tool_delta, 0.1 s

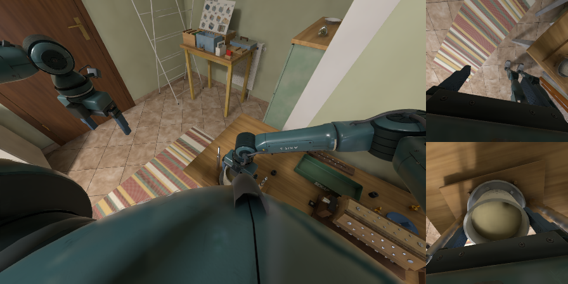R 97 543 250, 0 100 -1, 78 0 -63, 110. L -327 325 313, 0 100 0, 98 0 -19, 110. Base. Camera 626, 0 79 62, 100 0 0

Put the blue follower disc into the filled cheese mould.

R501499488500500500500 L500500500 B500500500
